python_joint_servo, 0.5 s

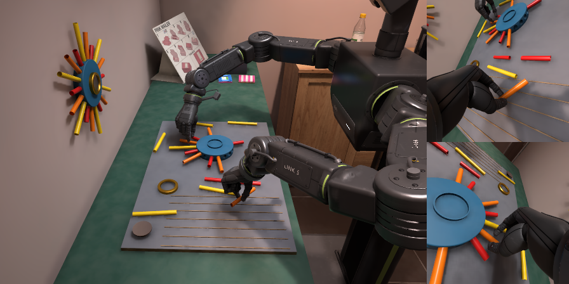R joints 87 40 -101 81 113 -46 -39, 581 -125 45, 0 0 -100, 36 93 0, 7, tips 13 25 105, 13 54 106, 6 36 58, -8 34 52, -18 34 47. L joints 104 68 -117 129 72 -47 25, 423 193 64, -8 8 -99, -74 67 11, 0, tips 13 -29 104, 14 -46 105, 6 -37 56, -8 -35 50, -18 -35 45. Torso joints 646. Base. Camera 480 808 635, 2 -84 -55, -100 -2 0
right.servo_j([1.526, 0.699, -1.767, 1.413, 1.974, -0.795, -0.686])
right.gripper.move(0.007)
right.move_thumb(0.013, 0.025, 0.105)
right.move_index(0.013, 0.054, 0.106)
right.move_middle(0.006, 0.036, 0.058)
right.move_ring(-0.008, 0.034, 0.052)
right.move_little(-0.018, 0.034, 0.047)
left.servo_j([1.811, 1.183, -2.044, 2.255, 1.249, -0.825, 0.442])
left.gripper.move(0.000)
left.move_thumb(0.013, -0.029, 0.104)
left.move_index(0.014, -0.046, 0.105)
left.move_middle(0.006, -0.037, 0.056)
left.move_ring(-0.008, -0.035, 0.050)
left.move_little(-0.018, -0.035, 0.045)
torso.move(0.646)
base.move(0.000, 0.000, 0.000)

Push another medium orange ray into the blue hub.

right.servo_j([1.589, 1.093, -1.776, 1.819, 2.000, -0.896, -0.829])
right.gripper.move(0.010)
right.move_thumb(0.013, 0.023, 0.105)
right.move_index(0.012, 0.056, 0.106)
right.move_middle(0.006, 0.036, 0.061)
right.move_ring(-0.008, 0.033, 0.054)
right.move_little(-0.018, 0.033, 0.050)
left.servo_j([1.808, 0.543, -1.973, 2.295, 1.093, -1.444, 2.062])
left.move_thumb(0.014, -0.034, 0.103)
left.move_index(0.015, -0.042, 0.103)
left.move_little(-0.018, -0.034, 0.045)
